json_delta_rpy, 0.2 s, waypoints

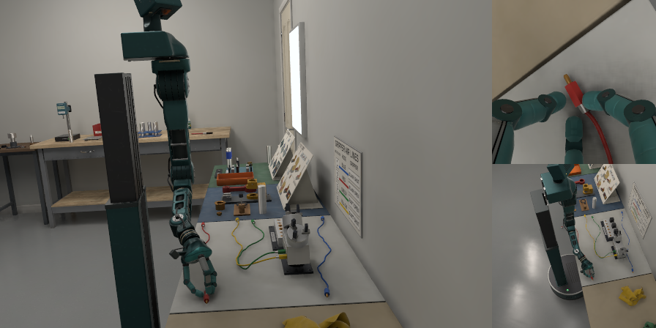R 142 -341 26, 21 -54 -82, -30 76 -58, 21, tips 0 -18 152, 17 10 153, -17 10 153. Base. Camera 158 -1512 646, 10 97 -20, 99 -12 -6

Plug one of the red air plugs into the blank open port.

{"arm": {"position": {"x": 0.0, "y": 0.0, "z": -8.1}, "rotation": {"roll": 0.0, "pitch": 0.0, "yaw": 0.3}, "thumb": {"thumb_x": 0.0, "thumb_y": 0.8, "thumb_z": 0.1}, "index": {"index_x": -0.4, "index_y": 0.5, "index_z": 0.0}, "middle": {"middle_x": 0.5, "middle_y": 0.3, "middle_z": -0.1}}}
